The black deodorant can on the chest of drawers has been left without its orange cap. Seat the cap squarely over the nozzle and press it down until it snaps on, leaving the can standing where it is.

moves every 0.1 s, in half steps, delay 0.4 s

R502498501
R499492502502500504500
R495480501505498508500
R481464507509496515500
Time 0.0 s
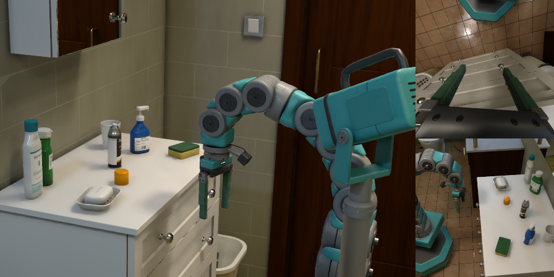C517 R510674651500600500438500422080e564604626

R462452517514496523500
R442454523518496528500
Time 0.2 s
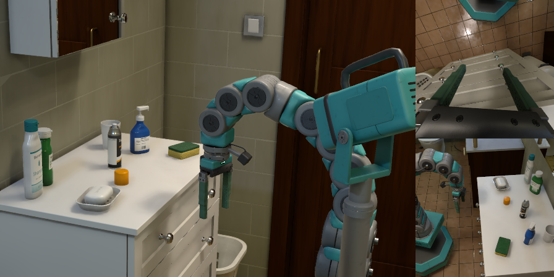C517 R509674652500600500438500422080e564604626

R427460528520494529500
R420468531521494531500
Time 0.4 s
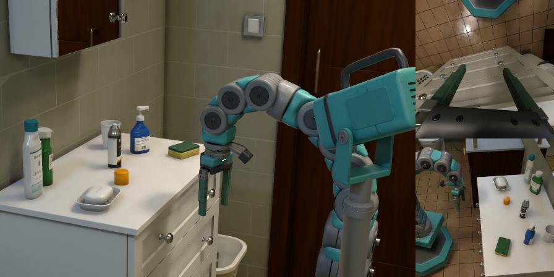C517 R508671652496600503439500421080e565603625

R416474533520494533500
R416480533520494533500
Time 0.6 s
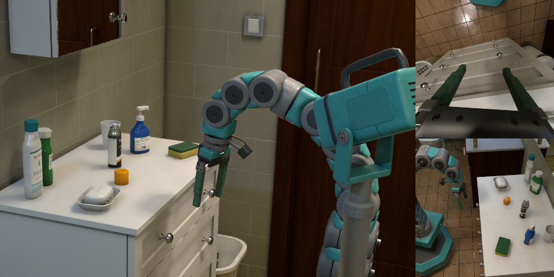C517 R503666654487599508440499420080e567602623

R415484532522494532500
R415484532522494532500
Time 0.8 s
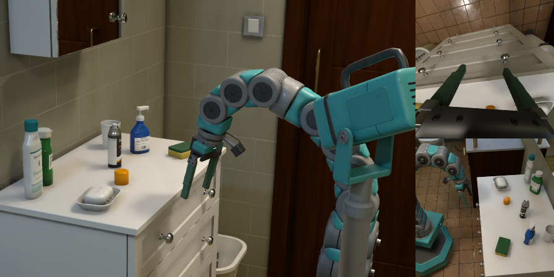C517 R495662657477596515442499419080e566602622

R415484532521494534500
R417488532520494533500
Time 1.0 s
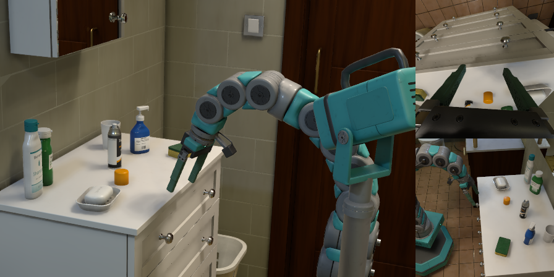C517 R485659661465591522444498417080e565602621

R421490529521494531500
R436490524517494527500
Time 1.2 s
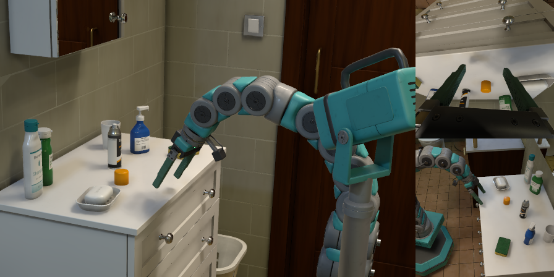C517 R476658664455585528446499416080e564603621

R456494518511496521500
R477496511506498513500
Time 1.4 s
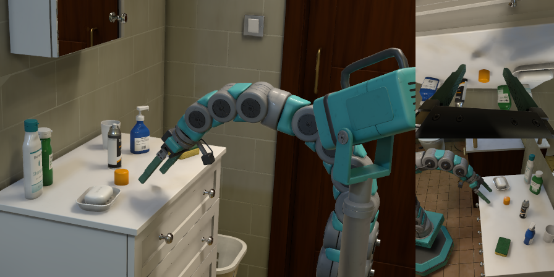C517 R466656667445577533448499415080e562604621

hold
hold
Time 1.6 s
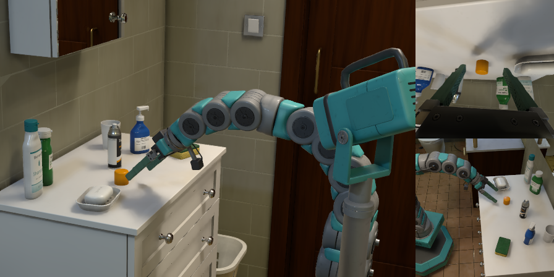C517 R458655670437568537450500413080e559606621

R502498501502500501500
hold
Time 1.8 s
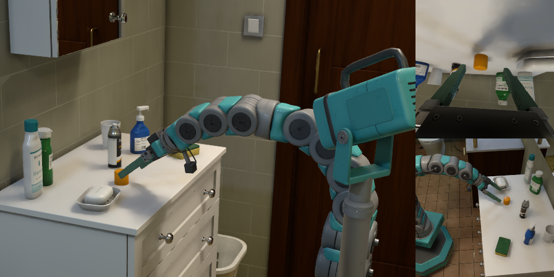C517 R454655672432563538451500413080e558607621

R502498504500500500482
R504498512
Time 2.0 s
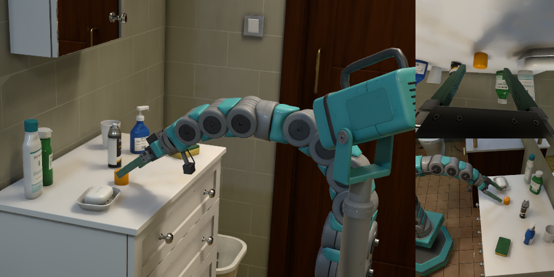C517 R453655672432562538451500413080e557608622

R502502520
R485518524
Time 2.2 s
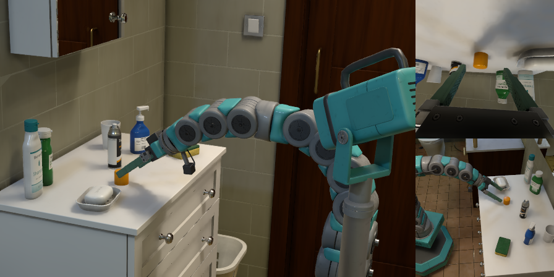C517 R453655672432562539451500413080e558608621

R468530525
R465532523
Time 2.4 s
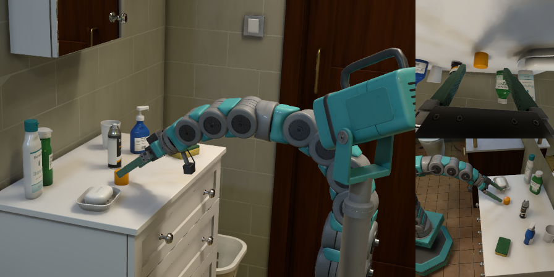C517 R453655673432562539451500413080e557608621

R472524518
R481516512
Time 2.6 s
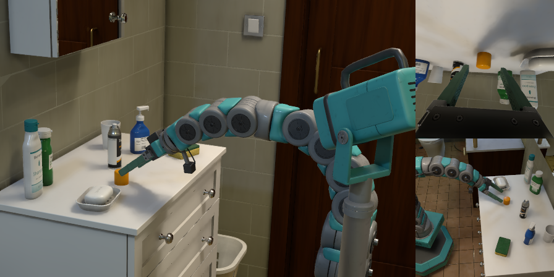C517 R453655675431562538451500413062e557608623

R488512509501500503460
R494506506499500502460
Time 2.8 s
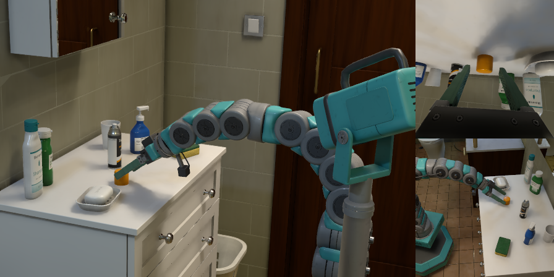C517 R449660678432562538451500413062e553609626

R499502502500500500460
hold
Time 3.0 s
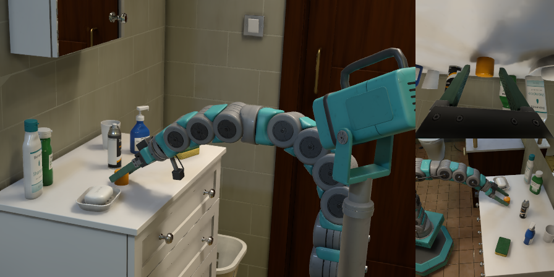C517 R446662679432562538451500413062e550610627

R503498499500500500460
R502498501500500500460
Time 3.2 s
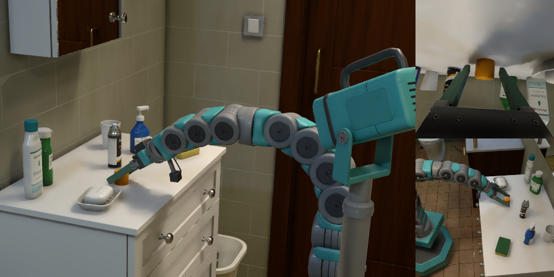C517 R445663680431562538451500413062e548611628

R502498501500500500461
hold
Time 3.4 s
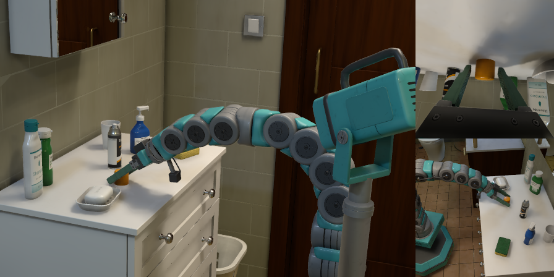C517 R444664680431562538451500413052e548611628

hold
hold
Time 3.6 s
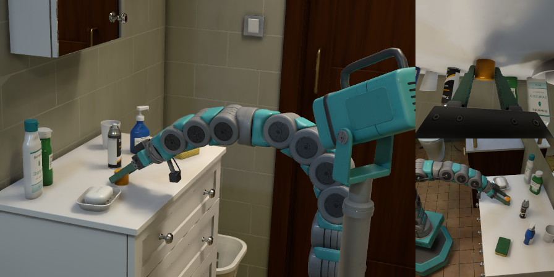C517 R444663680431562538451500413038e548611628

hold
hold
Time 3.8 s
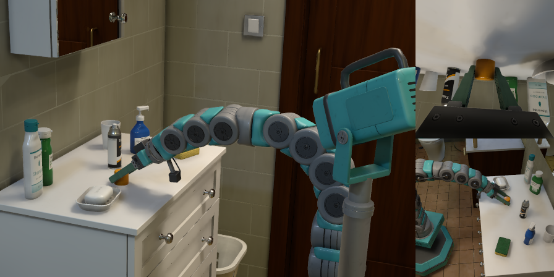C517 R444663680431562538451500413038e548611628

hold
R504498500
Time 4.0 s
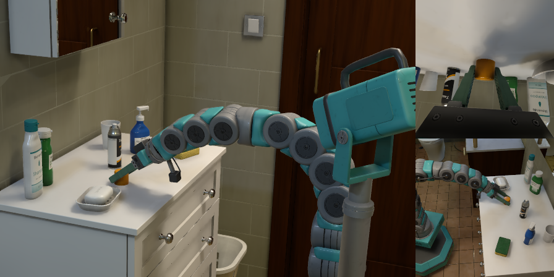C517 R444663680431562538451500413038e548611628

hold
hold
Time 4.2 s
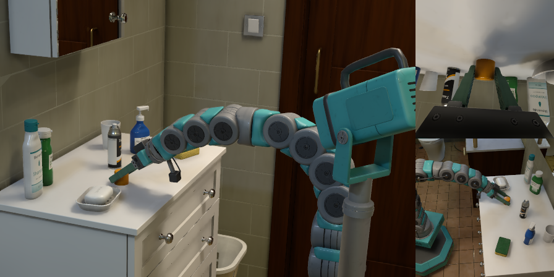C517 R444663680431562538451500413038e548611628

R502494501
R502478501
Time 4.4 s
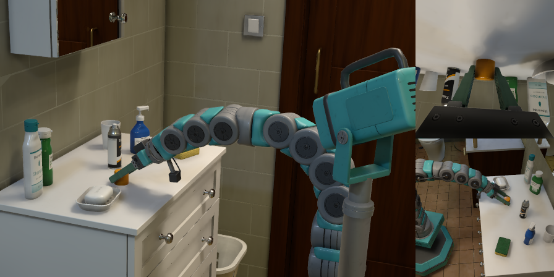C517 R444663680431562538451500413038e548611628

R502460501500502500500
R501434505500506500500
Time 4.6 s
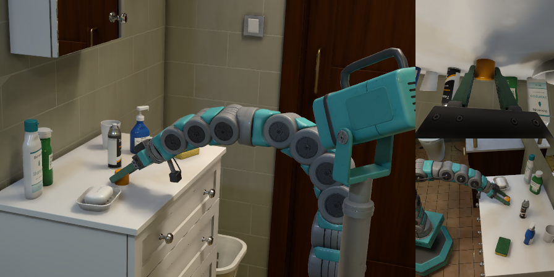C517 R445663680431562538451500413038e548611628

R499410513501506503500
R495398527501506503500
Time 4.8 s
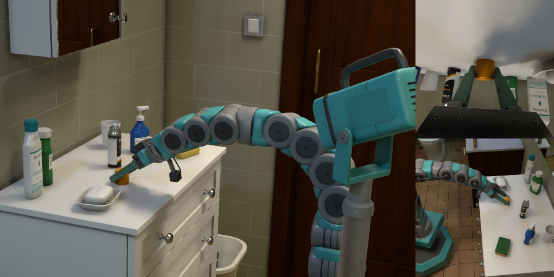C517 R445663680432562538451500413038e548611628

R492400544500508500500
R486416562502508501500
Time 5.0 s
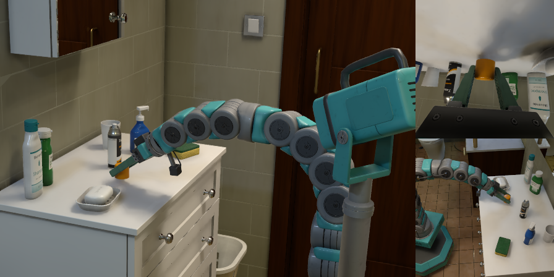C517 R445657681432562539450500413038e548610628

R481436577502508501500
R479454588502508501500
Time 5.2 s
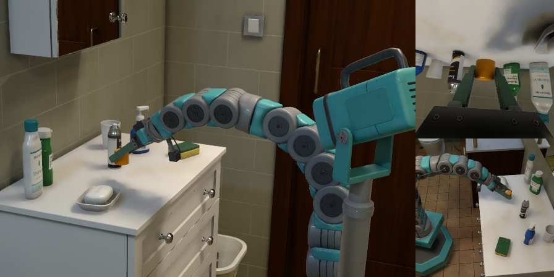C517 R444647682433562540448500414038e547608628

R476474593502508501500
R480488579
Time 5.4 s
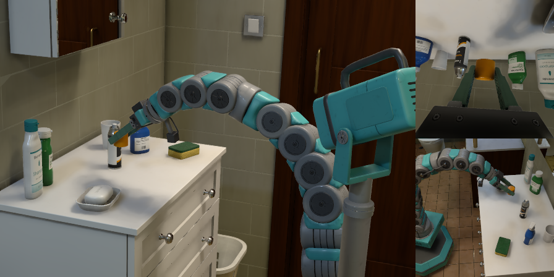C517 R443636688434562542446500416038e543606630

R488496558503504502500
R496496533502504504500
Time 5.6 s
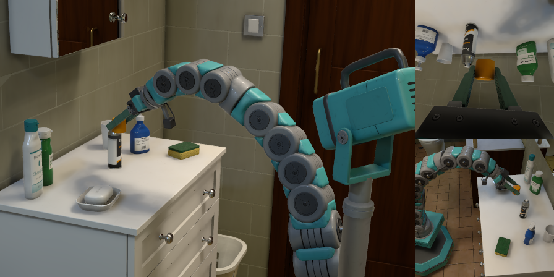C517 R441630696435563544444500417038e537607634

hold
hold
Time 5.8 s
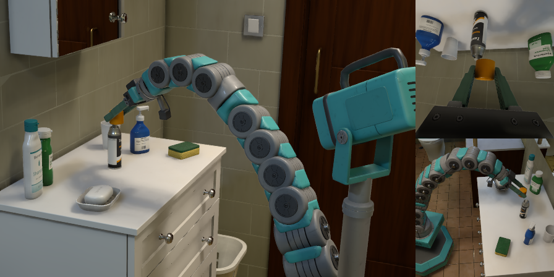C517 R438629706437563545442500418038e528610640

R502508501
R501516503
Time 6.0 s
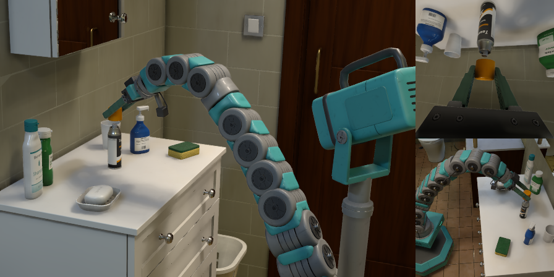C517 R437628711436562546441500419038e523613644

R501520503
R502524501500500500500
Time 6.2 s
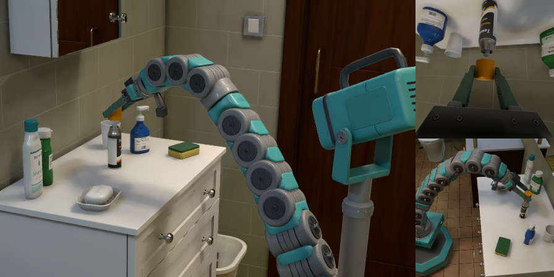C517 R437628712436561547441500419038e523614645

R502526501
R503520502
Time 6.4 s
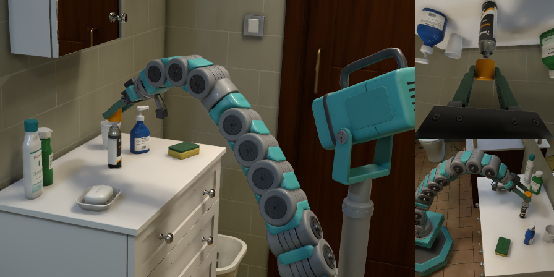C517 R436630712437561547441500419038e523614645

R504516500
R504516498
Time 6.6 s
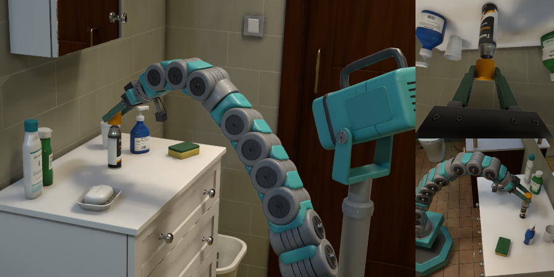C517 R436632712436561547441500420038e525614645

R500514500498500499500
R496516502498500496500
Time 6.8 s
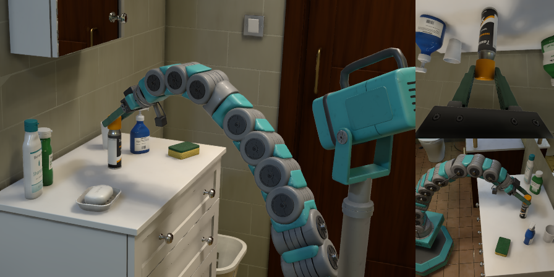C517 R436635712437561547441500420038e526614645

R493522503
R493528503498500496500
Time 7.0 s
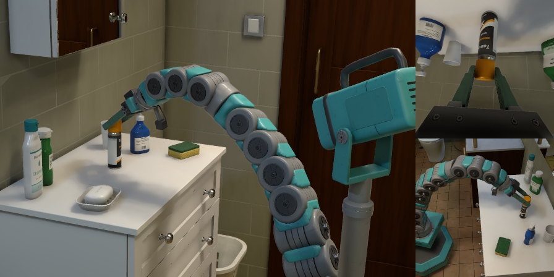C517 R436637712437562547441500419038e527613645

hold
R493524503
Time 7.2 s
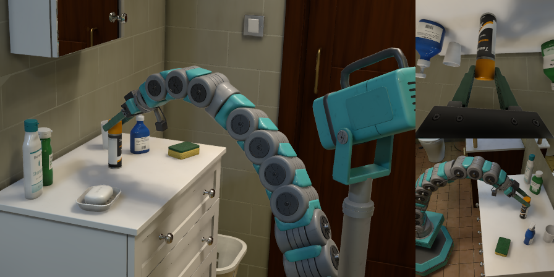C517 R436638712437562547441500420038e528613645

hold
hold
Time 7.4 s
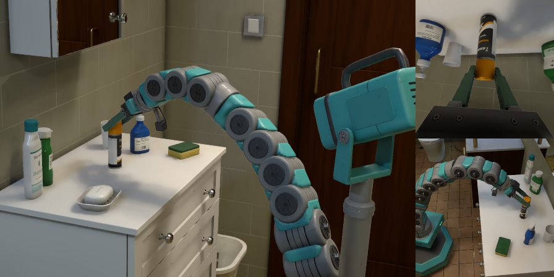C517 R436638712437562547440500420038e527614645

R496514502
R499510502498500499500
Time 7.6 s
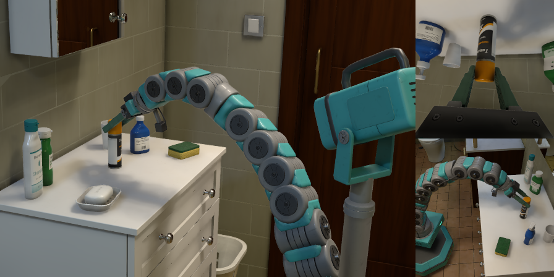C517 R436639712437562547440500420038e527614645

R502504501
R502502501500500500515
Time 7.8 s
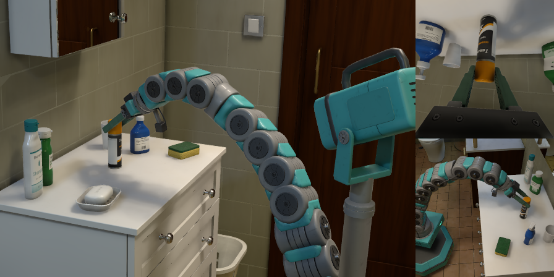C517 R436639712437562547440501420038e527614645

R503500499
hold
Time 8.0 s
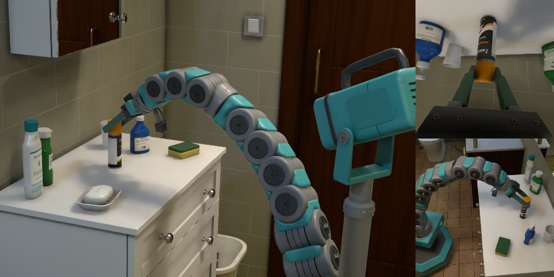C517 R436639712437562547440500420038e527614645

hold
hold
